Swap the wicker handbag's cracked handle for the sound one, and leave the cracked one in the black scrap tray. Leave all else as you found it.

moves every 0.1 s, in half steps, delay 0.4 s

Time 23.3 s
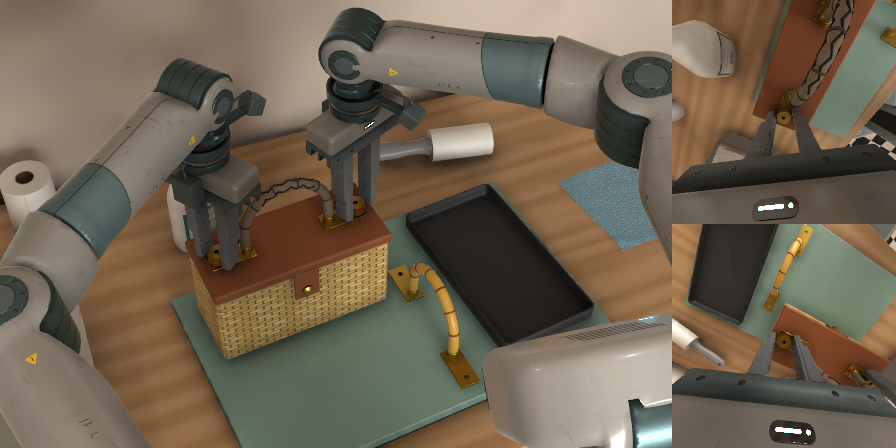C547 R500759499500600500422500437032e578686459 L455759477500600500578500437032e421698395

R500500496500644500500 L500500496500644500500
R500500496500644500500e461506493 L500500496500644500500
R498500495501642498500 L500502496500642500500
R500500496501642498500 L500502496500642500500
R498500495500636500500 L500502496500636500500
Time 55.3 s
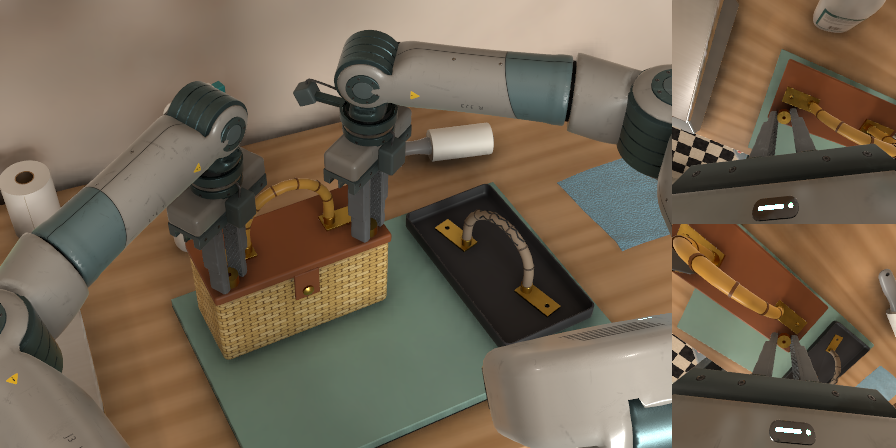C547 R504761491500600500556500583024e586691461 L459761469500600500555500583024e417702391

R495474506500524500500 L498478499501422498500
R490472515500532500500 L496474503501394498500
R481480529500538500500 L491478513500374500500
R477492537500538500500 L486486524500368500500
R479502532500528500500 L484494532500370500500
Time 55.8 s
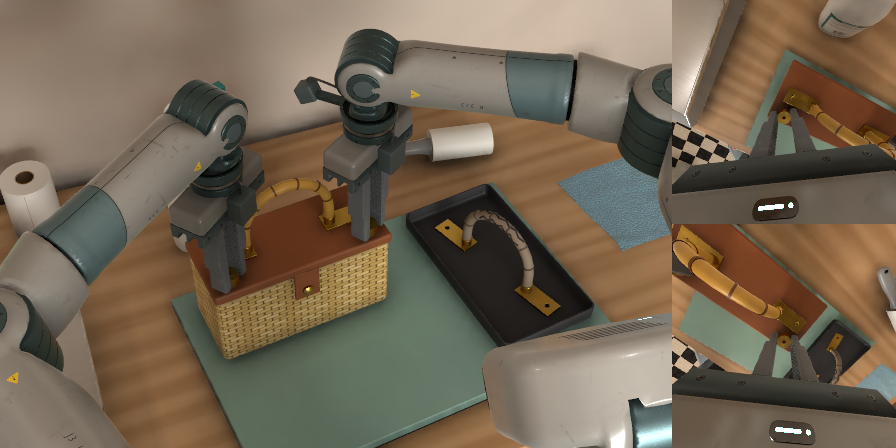C547 R504760491500600500558500581024e586691461 L459760469500600500549500587024e417702391

R486508522500518500500 L481500533500380500500
R494506508502510501500 L486504524500408500500
R497502501 L491506513500442500500
L495506504502470501500
hold
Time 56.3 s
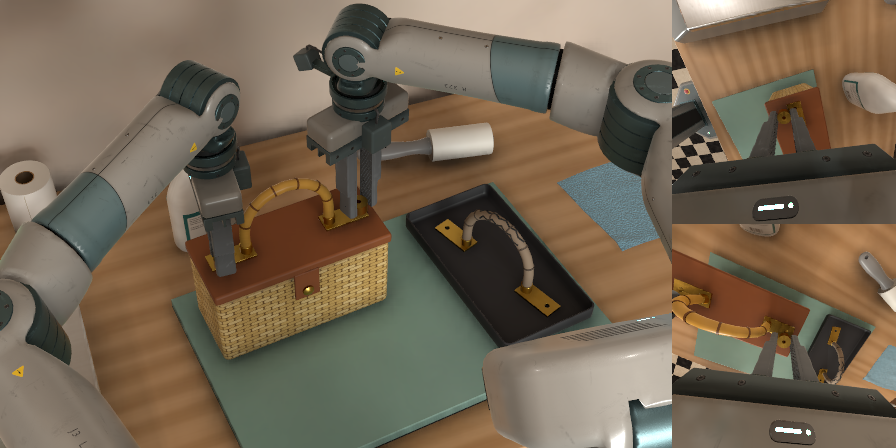C547 R500756497500600499577500563024e580689460 L457756473500600500461500592024e419700393

hold
hold
hold
R500502496 L500502496
L500504496
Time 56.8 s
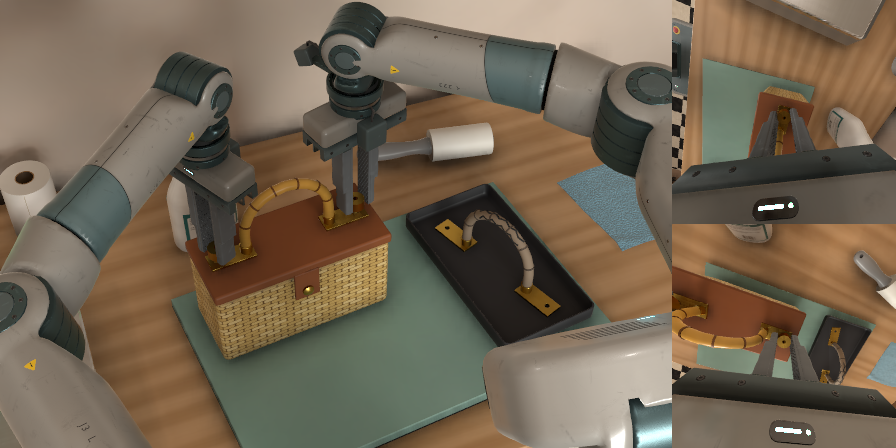C547 R500757499500600500580500560024e579690460 L455757477500600500425500566024e421701395

R498506495 L500508496
R498508495 L500510496
R498510495 L501510494
R500510496 L503510495
hold
R498504495 L502504496
hold
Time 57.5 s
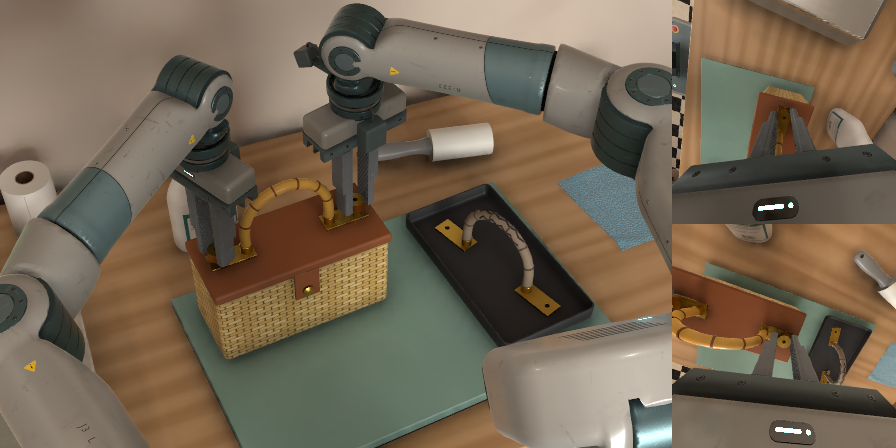C547 R500758499500600500580500560024e579690460 L455758477500600500425499566024e421701395

hold
R498504495500546500500 L502504496501546498500
R498504495500594500500e462512494 L502504496501594498500
R498504495500628500500 L502504496500628500500
R498504495500638500500 L502504496500638500500
R498504495500640500500 L502504496500642500500
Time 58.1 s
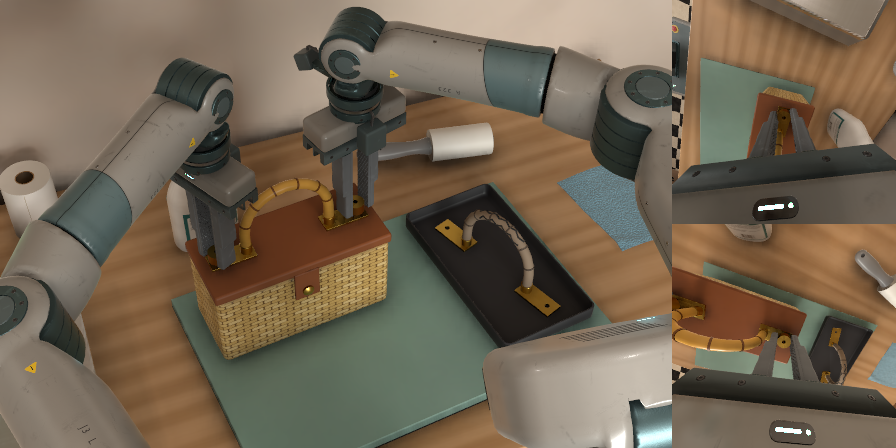C547 R500759499500600500580500560024e579690460 L455759477500600500425499566024e421702395

R498504495500642500500 L502504496500642500500
R498504495500642500500 L502504496500642500500
R498504495500642500500 L502504496500642500500
R498504495500642500500e465510494 L502504496500642500500
R498504495500642500500 L502504496500644500500
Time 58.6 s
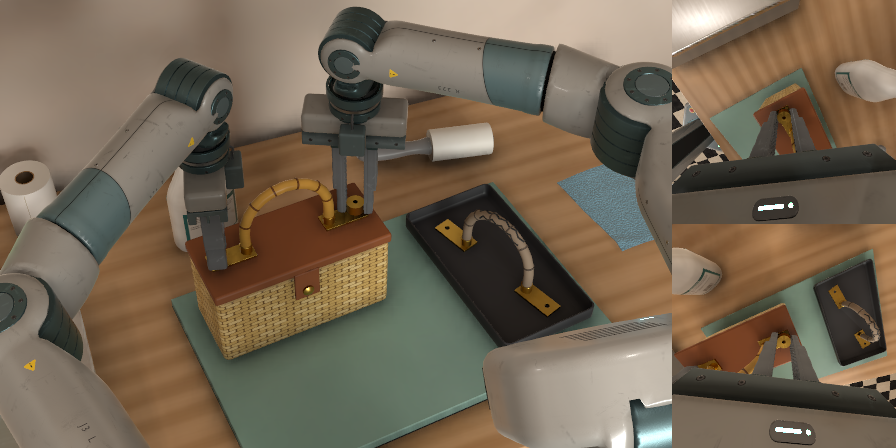C547 R500759499500600500600500491024e579689459 L455759477500600500488500599024e421700395

R498504495500642500500 L502504496500644500500
R498504495500642500500 L500504496500642500500
R498504495500642500500 L500504496500642500500
R498504495500642500500 L500504496500642500500
R498504495501642498500 L500504496500642500500
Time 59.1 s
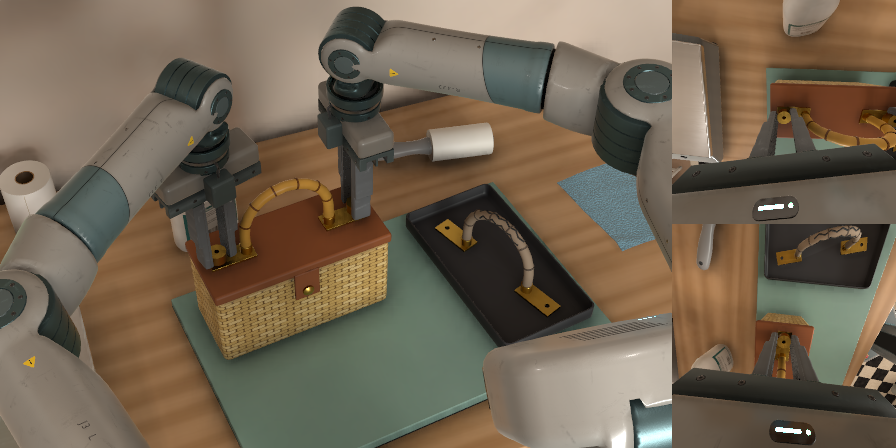C547 R500759499500600500532500405024e579688459 L455759477500600500586500551024e421699395

R498504495501642498500 L502504496500642500500
R498504495500642500500 L502504496500642500500
R498504495502642501500e464508495 L502504496502642501500
R498504495501642498500 L502504496502642501500
R498502495501644498500 L500504496501642498500
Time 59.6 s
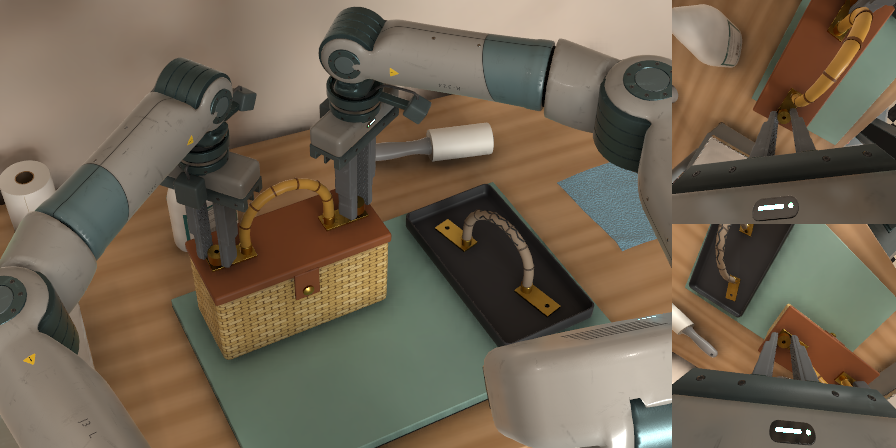C547 R500759499500600500433500426024e578687459 L455759477500600500587500450024e421698395

R498502495500644500500 L500504496500642500500
R498502495500642500500 L500504496500642500500
R498502495501640498500 L500504496500642500500
R500502496501640498500 L502504496500642500500
R498502495501642498500 L500504496500642500500
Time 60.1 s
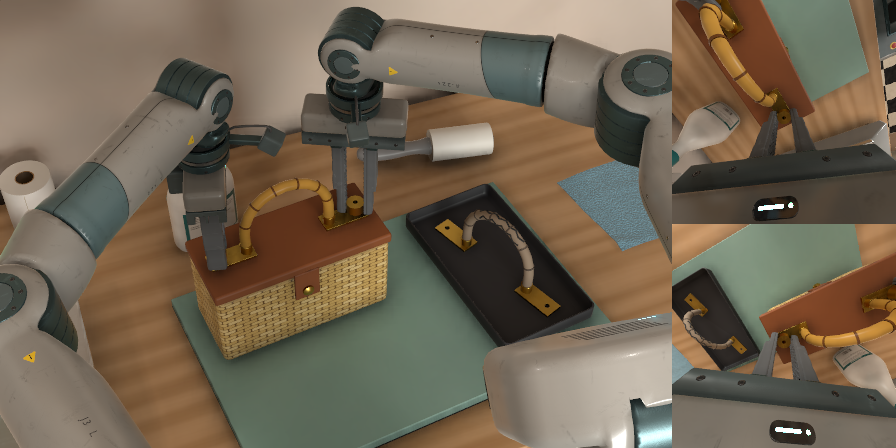C547 R500759499500600500401500511024e578685459 L455759477500600500510500400024e421697395

R500502496500634500500 L502504496501634498500
R500502496500594500500 L502502496501596498500
R498502495500550500500
hold
hold
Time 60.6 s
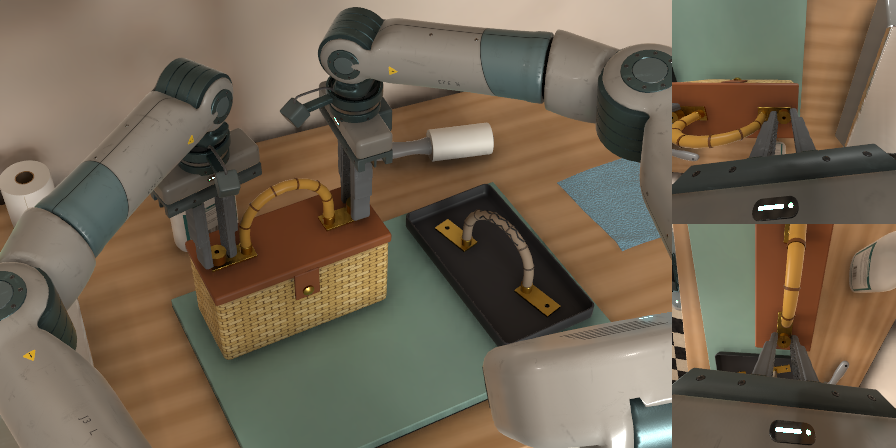C547 R500759499500600500471500596024e578683459 L455759477500600500413500451024e421697395

hold
hold
R498502495500452500510 L502504496500454500510
R498502495500404500508 L502504496500406500508
R500502496500368500500 L500502496500370500500
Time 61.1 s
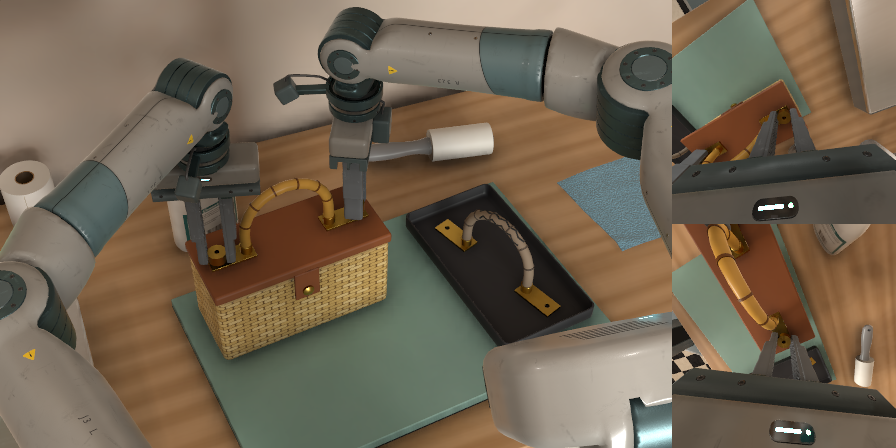C547 R500759499500600500513500599024e578682459 L455759477500600500400500491024e421696394

R502500496500360500500 L498500495501360498500
R500500496500358500500 L498500495501358498500
R500500496500358500500 L500500496501358498500
R500500496500356500500 L500500496500356500500
R500500496500356500500 L502500496500356500500
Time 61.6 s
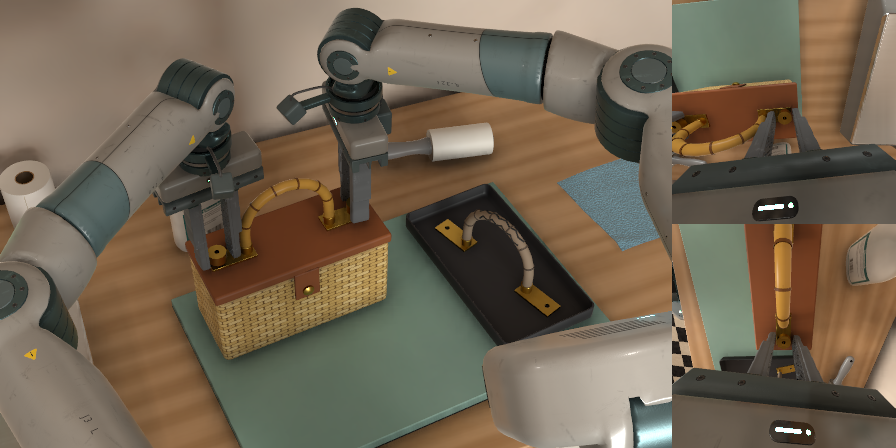C547 R500759499500600500460500591032e578683459 L455759477500600500419500441032e421697395

R500502496500356500500 L502502496500356500500
R498500495500358500500 L500502496500358500500
R498500495500358500500 L500500496500358500500
R498500495500358500500 L500500496500358500500
R500500496500356500500 L500500496501356498500
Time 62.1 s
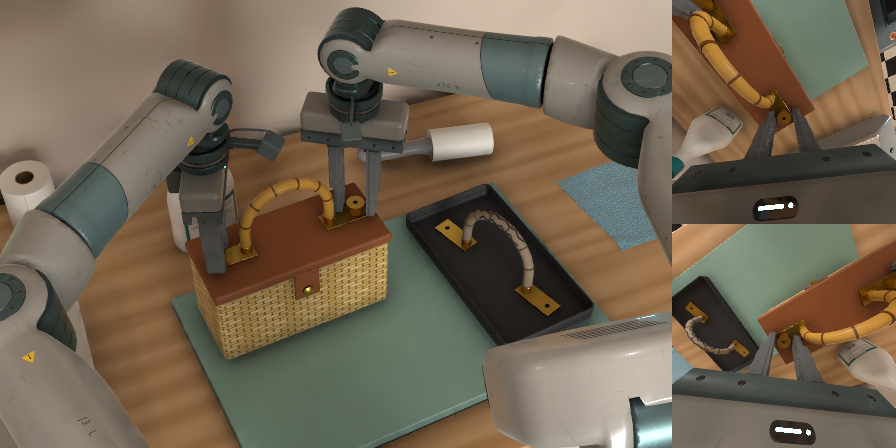C547 R500759499500600500400500508032e578686459 L455759477500600500513500401032e420697394

R500500496500356500500e467520494 L500500496501356498500
R500500496500356500500 L500500496500356500500
R500500496500358500500 L500500496500358500500
R500500496500358500500 L500500496500358500500
R500502496500358500500 L500502496500358500500
